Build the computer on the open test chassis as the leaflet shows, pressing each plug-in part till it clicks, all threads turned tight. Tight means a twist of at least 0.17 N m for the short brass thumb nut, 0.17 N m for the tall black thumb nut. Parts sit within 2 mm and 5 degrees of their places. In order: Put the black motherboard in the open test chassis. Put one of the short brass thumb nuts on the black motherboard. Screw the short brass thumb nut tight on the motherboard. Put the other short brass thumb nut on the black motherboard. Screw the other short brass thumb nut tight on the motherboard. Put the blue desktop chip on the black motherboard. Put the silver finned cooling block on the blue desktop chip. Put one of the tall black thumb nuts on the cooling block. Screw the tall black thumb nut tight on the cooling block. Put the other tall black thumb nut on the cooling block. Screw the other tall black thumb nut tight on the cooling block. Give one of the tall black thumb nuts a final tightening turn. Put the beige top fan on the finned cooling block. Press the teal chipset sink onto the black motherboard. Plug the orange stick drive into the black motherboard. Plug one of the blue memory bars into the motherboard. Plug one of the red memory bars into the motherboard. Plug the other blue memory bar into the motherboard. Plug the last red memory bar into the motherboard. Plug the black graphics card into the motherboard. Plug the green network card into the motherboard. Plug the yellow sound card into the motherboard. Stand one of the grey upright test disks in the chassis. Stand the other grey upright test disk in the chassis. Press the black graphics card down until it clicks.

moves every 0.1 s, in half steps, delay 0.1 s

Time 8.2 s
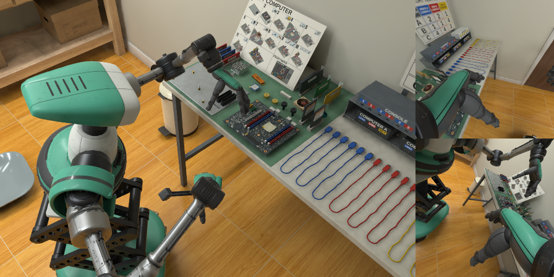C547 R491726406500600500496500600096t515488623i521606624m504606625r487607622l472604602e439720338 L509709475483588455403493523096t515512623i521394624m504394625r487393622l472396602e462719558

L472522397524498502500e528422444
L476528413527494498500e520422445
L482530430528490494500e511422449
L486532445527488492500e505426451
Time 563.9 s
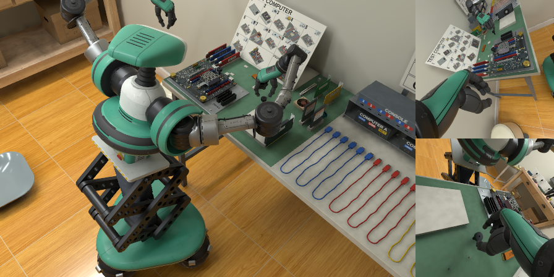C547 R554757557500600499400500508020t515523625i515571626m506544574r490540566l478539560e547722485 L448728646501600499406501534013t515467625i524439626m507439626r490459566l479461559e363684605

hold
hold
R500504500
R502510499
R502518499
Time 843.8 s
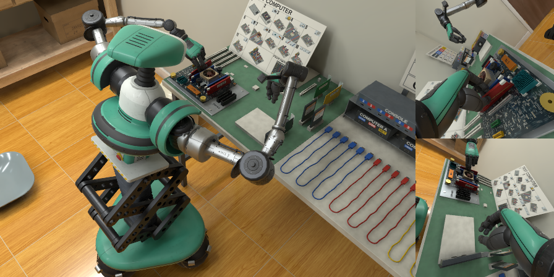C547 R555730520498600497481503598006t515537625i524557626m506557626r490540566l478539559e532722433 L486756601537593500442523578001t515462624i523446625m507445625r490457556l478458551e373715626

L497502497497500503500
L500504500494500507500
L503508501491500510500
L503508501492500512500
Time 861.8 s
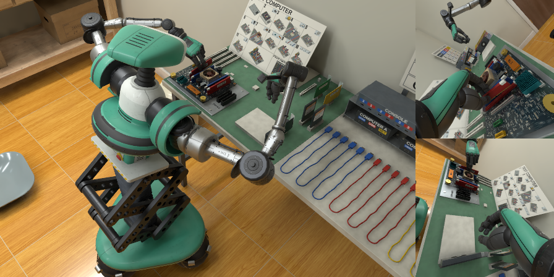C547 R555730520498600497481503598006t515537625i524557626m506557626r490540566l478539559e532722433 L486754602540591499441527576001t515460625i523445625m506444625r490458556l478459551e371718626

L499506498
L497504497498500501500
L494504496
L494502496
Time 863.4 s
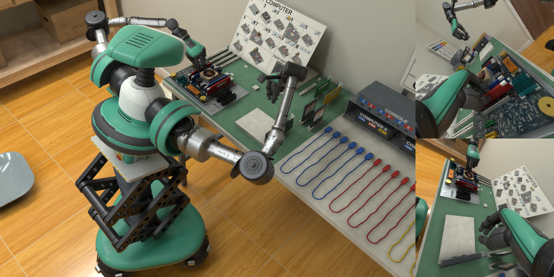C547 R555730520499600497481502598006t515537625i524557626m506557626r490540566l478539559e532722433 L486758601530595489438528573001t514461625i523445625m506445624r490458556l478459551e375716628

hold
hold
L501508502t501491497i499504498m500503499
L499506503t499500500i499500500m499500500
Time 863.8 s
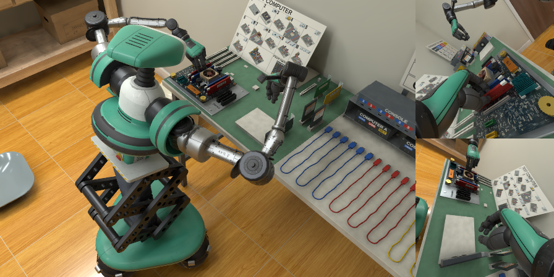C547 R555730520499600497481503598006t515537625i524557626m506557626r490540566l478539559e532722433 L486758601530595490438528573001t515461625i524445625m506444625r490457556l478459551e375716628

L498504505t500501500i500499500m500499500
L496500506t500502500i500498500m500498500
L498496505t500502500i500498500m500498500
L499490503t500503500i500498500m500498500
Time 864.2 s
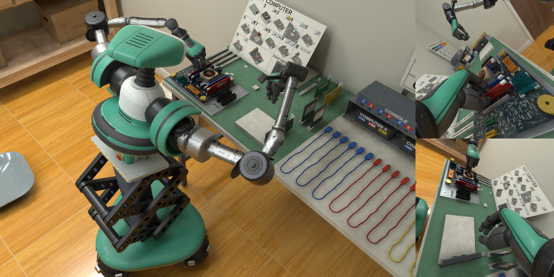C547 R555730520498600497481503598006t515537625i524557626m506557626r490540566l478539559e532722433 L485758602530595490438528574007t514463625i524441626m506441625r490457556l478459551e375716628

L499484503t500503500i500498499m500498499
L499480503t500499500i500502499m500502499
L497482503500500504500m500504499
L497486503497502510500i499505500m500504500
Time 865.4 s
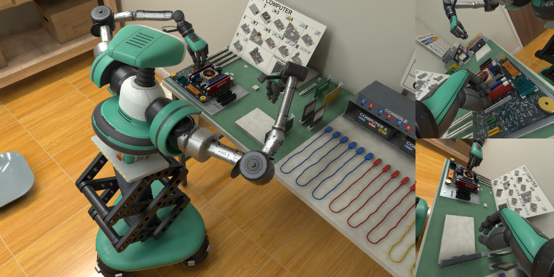C547 R555730520498600497481503598006t515537625i524557626m506557626r490540566l478539559e532722433 L485754603513598483437521575005t515463625i524444626m506443626r490460564l479461558e383712629

L500500500r500500502
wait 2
L500502500
L502508499
L501514497
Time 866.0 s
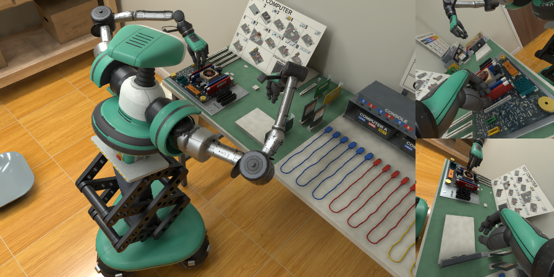C547 R555730520498600497481503598006t515537625i524557626m506557626r490540566l478539559e532722433 L485754603513598483437521575005t515463625i524444626m506443626r490460566l479461560e383712629

L499514498
L500518500i500499500
L500520500
L500522500m501499501
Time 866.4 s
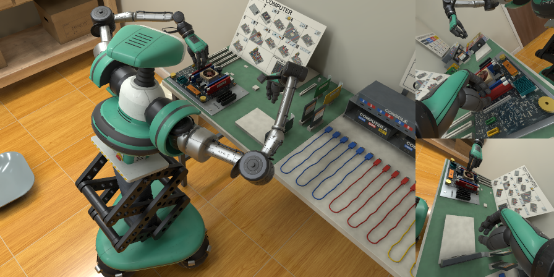C547 R555729520499600497481502598006t515537625i524557626m506557626r490540566l478539559e532722433 L485755603514598483437522575004t515463625i523445625m506444625r490460566l479461560e383712629

L499522503i500497501m501498501
L499522503
hold
L500524500i501497501
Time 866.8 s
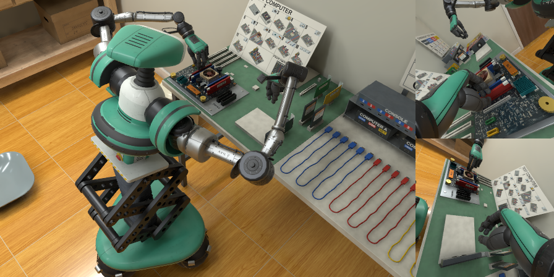C547 R555730520499600497481502598006t515537625i524557626m506557626r490540566l478539559e532722433 L485755603514597483437522575004t515463625i523444625m506444625r490460566l479461560e383712629

Lm501498501
Lm500498502
Li501496502
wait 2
R501490504t500495500i500505500m500505500 L499514503i501495502m500497503
R503482501500498500500t500489500i500510500m500510500 L499506503
R502478493502490495500t500489500i500511500m500511500 L500496500m500497502
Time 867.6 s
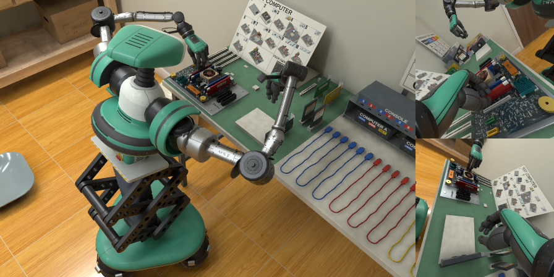C547 R555728520499600497481502598014t515532625i524561626m506562626r490540566l478539559e533721433 L485755603514598483437522575006t515463625i524442626m506443626r490460566l479461560e383712629

R503484480505480490500 L498486501
R506514459509464484500 L494466507503498501500i500502499
R506550442511452479500 L485450516503494501500i499503499m500501499
R508570435514446475500 L464450539504484505500
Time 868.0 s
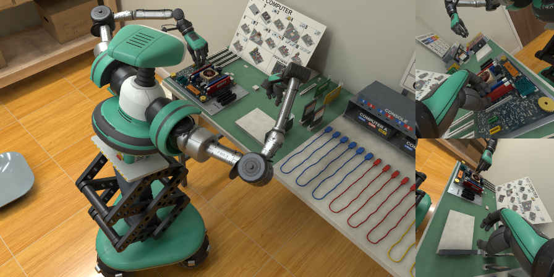C547 R557733511511599506454500589029t515525625i524569626m506569626r490540566l478539559e528723428 L483748606513598485435520573006t515463625i524442626m506442626r490460566l479461560e381711629

R507572440517446477500 L440458563505476509500m500502499
R506568459513460484500 L427462579508472510500m500501499
R504562477507478491500 L423462585508470510500
R503548490 L422462587507468512500
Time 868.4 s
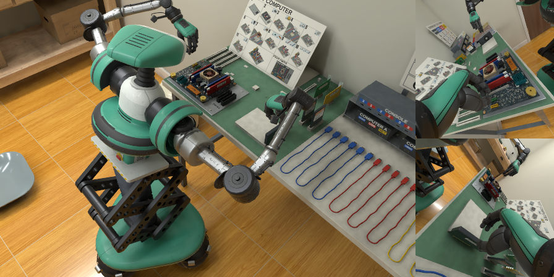C547 R558746504518597518434499575029t515525625i524569626m506569626r490540566l478539559e519724418 L468740622509599492421512559005t515463625i523443626m506443625r490460566l479461560e369715625

R500532496 L422462587508468514500
R500516500 L425462584508470514500
L431464577507474512500
R500500500500498500500 L441470565504478511500
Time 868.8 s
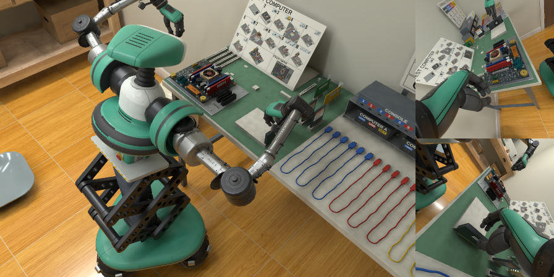C547 R558749504518597518434499575029t515525625i524569626m506569626r490540566l478539559e518724417 L454732639502600498410503543005t515463625i523443626m506443625r490460566l479461560e363718622

L453478552504482509500
L468486535503488507500
L481490522501492504500
L491494510
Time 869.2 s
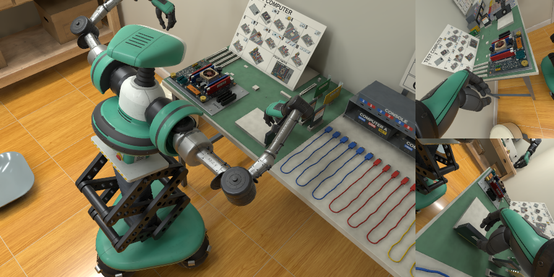C547 R558749504518597518434499575029t515525625i524569626m506569626r490540566l478539559e518724417 L448729646499600499406499535005t515463625i523443626m506443625r490460566l479461560e362719621

hold
hold
R503502503
R506506504
R507512508501502502500
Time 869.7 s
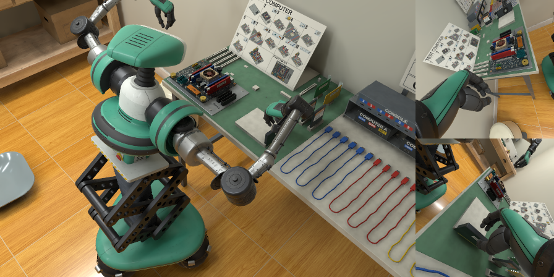C547 R559749504518597518434499575029t515525625i524569626m506569626r490540566l478539559e518724418 L447729646499600499406499535005t515463625i523443626m506443625r490460566l479461560e362719621

R510516509501502504500
R510518509
R507518506
R504514505
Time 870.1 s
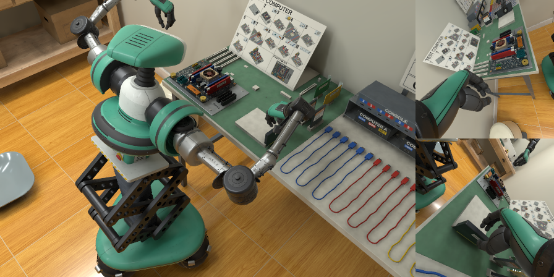C547 R561753506517597518434497575029t515525625i524569626m506569626r490540566l478539559e520724419 L447729646499600499406499535005t515463625i523443626m506443625r490460566l479461560e362719621

R503510503
hold
R500502500
hold
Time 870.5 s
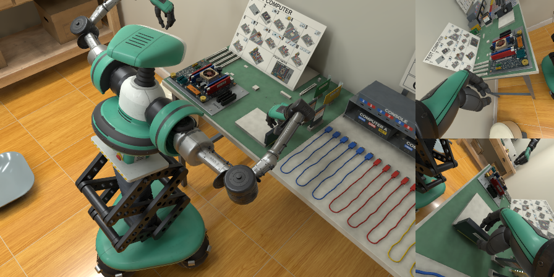C547 R561755506517597518434497575029t515525625i524569626m506569626r490540566l478539559e520724419 L447729646499600499406499535005t515463625i523443626m506443625r490460566l479461560e362719621

Rt500506500i500493500m500494500
hold
Rt500506500i500493500m500494500
Rt500505500i500493500m500494500
Rt500505500i500493500m500494500
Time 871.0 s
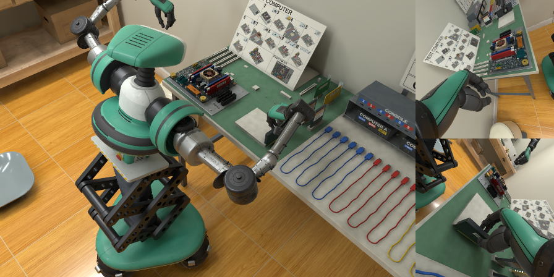C547 R561755506517597518434497575015t515532625i524561626m506562626r490540566l478539559e520724419 L447729646499600499406499535005t515463625i523443626m506443625r490460566l479461560e362719621

Rt500503499i500497499m500494499
Rt500506498i499495498m500497498
Rt501516495i498491497m500495497r500501498l501500498
Rt502524491i498488495m499491495r500500497
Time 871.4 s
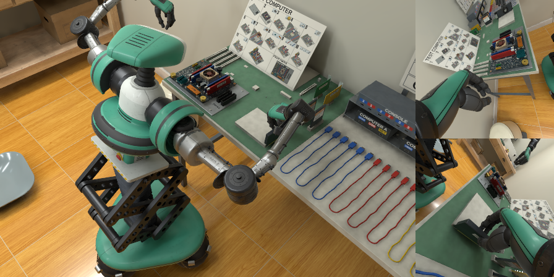C547 R561755506517597518434497575013t515531625i524559626m506559625r490540566l478539559e520724419 L447729646499600499406499535005t515463625i523443626m506443625r490460566l479461560e362719621

Rt503526490i497486495m499489495r500500497l501500497
Rr500500497
Rr500500497l500500498
Rr500500497l500500498
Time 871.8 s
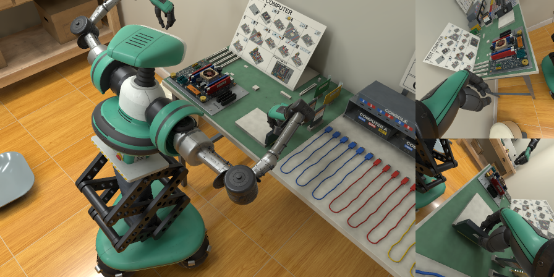C547 R561755506517597518434497575010t515533624i523558626m506559625r490540562l479539556e520724419 L447729646499600499406499535005t515463625i523443626m506443625r490460566l479461560e362719621

Rr500500497l500501498
hold
Rr500501497l500501498
hold
hold
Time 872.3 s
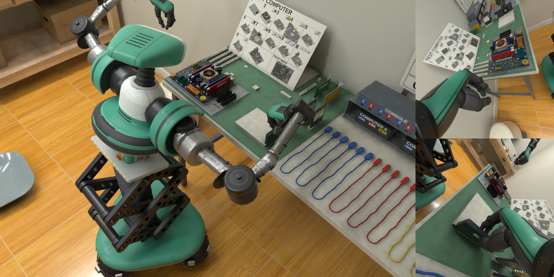C547 R561755506517597518434497575010t515533624i523558626m506559625r490541557l478541551e520724419 L447729646499600499406499535005t515463625i523443626m506443625r490460566l479461560e362719621

Rr500501499l500501498
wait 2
R500486500r499501499
R498472501
R494452507
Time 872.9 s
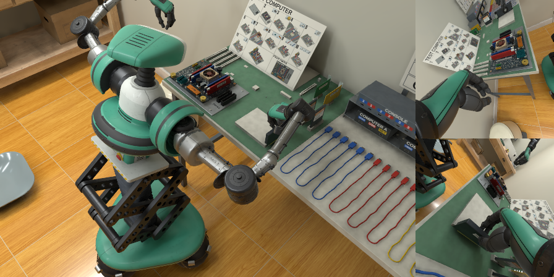C547 R561752506517597518434497575010t515534624i523559626m506559625r490542556l478542551e520724419 L448729646499600499406499535005t515463625i523443626m506443625r490460566l479461560e362719621

R485438516
R464440546
R442456573499500503500
R428474593
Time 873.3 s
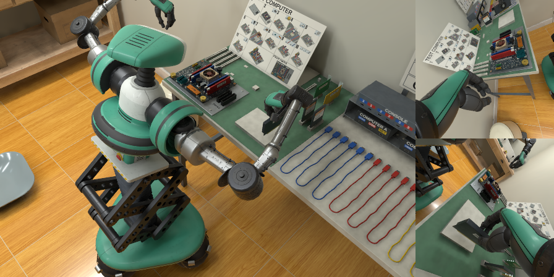C547 R553741517516597518434497575010t515534624i523559626m506559625r490542556l478542551e525724424 L447729646499600499406499535005t515463625i523443626m506443625r490460566l479461560e362719621

R423482597
R423486597501500502500e546492553
R423486597501500502500
R422486600499500503500
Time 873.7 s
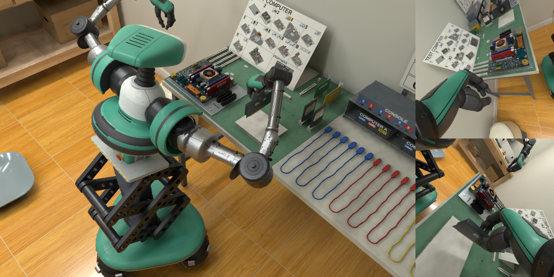C547 R537738537515597516434497575010t515534624i523559626m506559625r490542556l478542551e534723435 L447729646499600499406499535005t515463625i523443626m506443625r490460566l479461560e362719621

R422488600500500504500
R422488600e539482588
R422486598501502502500
R422486598501502502500
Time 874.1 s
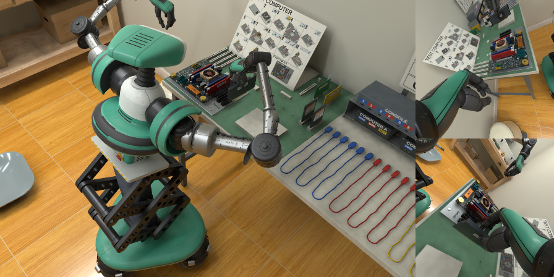C547 R523736555513598515435497576010t515534624i523559626m506559625r490542556l478542551e543719454 L448729646499600499406499535005t515463625i523443626m506443625r490460566l479461560e362719622

R422486598501500504500
R422486600e509472610
R422486600501500502500e500466607
R424486599501500502500e488464611
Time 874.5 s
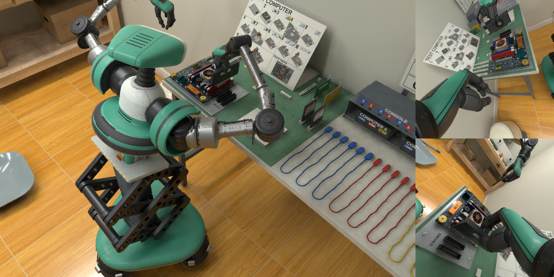C547 R507733576512598514435497576010t515534624i523559626m506559625r490542556l478542551e546714477 L448729646499600499406499535005t515463625i523443626m506443625r490460566l479461560e362719621

R423488597501500502500
R423488597501500502500
R425490597501502504500
R432508587e463486589
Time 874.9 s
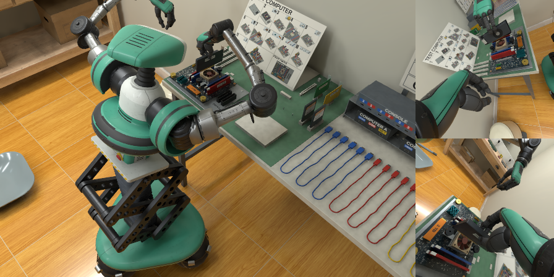C547 R489732598510599513435496576010t515534624i523559626m506559625r490542556l478542551e540708500 L447729646499600499406499535005t515463625i523443626m506443625r490460566l479461560e362719621

R443530575501500502500e467496570
R463552550e480508544
R482562526
R497554508
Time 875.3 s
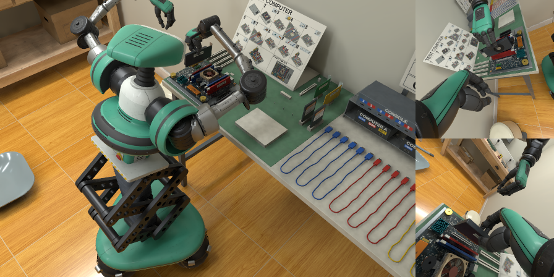C547 R482741606509599513435496576010t515534624i523559626m506559625r490542556l478542551e535709511 L447730646499600499406499535005t515463625i523443626m506443625r490460566l479461560e362719621

R501534502
R502516499
R500506500
hold
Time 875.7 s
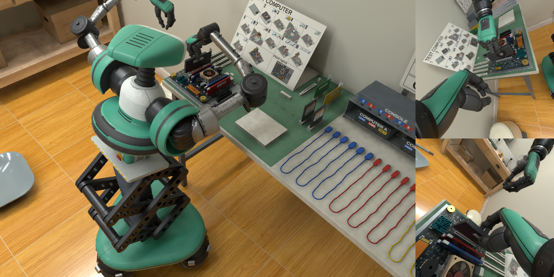C547 R482746607509599514435496576010t515534624i523559626m506559625r490542556l478542551e536712511 L447729646499600499406499535005t515463625i523443626m506443625r490460566l479461560e362719621

hold
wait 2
R500500500
R500504500502502499500
R500508500503502501500
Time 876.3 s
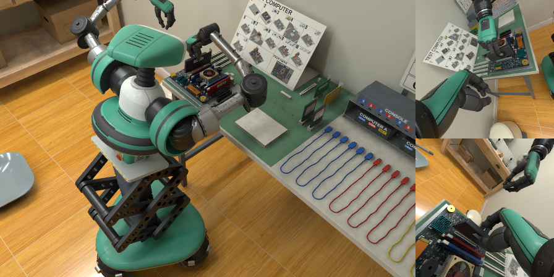C547 R482746607509599514435495576010t515534624i523559626m506559625r490542556l478542551e536712511 L447729646499600499406499535005t515463625i523443626m506443625r490460566l479461560e362719621

R500508500503502501500
R503508501
R502508499
R500506500
